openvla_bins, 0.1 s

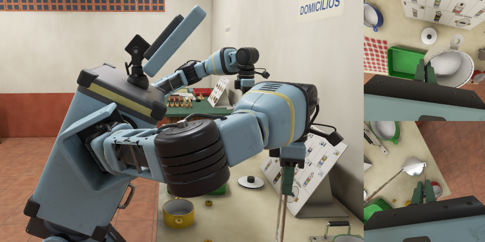R 242 155 664, 0 97 25, -27 24 -93, 8. L 260 -56 1190, 0 97 25, -3 25 -97, 4. Base. Camera 580, 0 -97 -25

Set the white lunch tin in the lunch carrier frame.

128 125 128 128 128 128 0 128 128 128 128 128 128 0 128 128 128
